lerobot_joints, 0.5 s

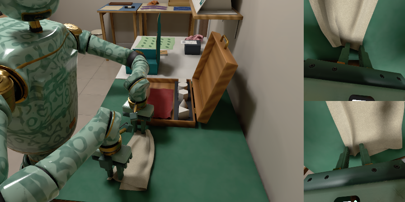R joints 87 61 -85 131 109 -106 27, 408 -242 794, 1 -1 -100, 97 -23 2, 27. L joints 84 8 -80 97 112 -122 24, 453 -27 794, 0 -1 -100, -97 24 0, 23. Torso joints 199. Base. Camera 571 -648 1360, -9 82 -56, 100 10 -1
{"right_j1.pos": 86.6, "right_j2.pos": 60.9, "right_j3.pos": -85.2, "right_j4.pos": 131.1, "right_j5.pos": 108.6, "right_j6.pos": -106.3, "right_j7.pos": 27.3, "right_grip.pos": 24, "left_j1.pos": 83.9, "left_j2.pos": 8.1, "left_j3.pos": -80.3, "left_j4.pos": 97.3, "left_j5.pos": 112.2, "left_j6.pos": -121.9, "left_j7.pos": 24.0, "left_grip.pos": 21, "t1.pos": 199.0, "forward.pos": 0.0, "left.pos": 0.0, "turn_left.pos": 0.0}

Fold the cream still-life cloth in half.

{"right_j1.pos": 86.2, "right_j2.pos": 60.9, "right_j3.pos": -85.1, "right_j4.pos": 130.6, "right_j5.pos": 108.8, "right_j6.pos": -105.9, "right_j7.pos": 25.7, "right_grip.pos": 7, "left_j1.pos": 83.5, "left_j2.pos": 8.1, "left_j3.pos": -80.5, "left_j4.pos": 97.0, "left_j5.pos": 111.5, "left_j6.pos": -121.5, "left_j7.pos": 24.5, "left_grip.pos": 7, "t1.pos": 198.5, "forward.pos": 0.0, "left.pos": -0.1, "turn_left.pos": 0.0}
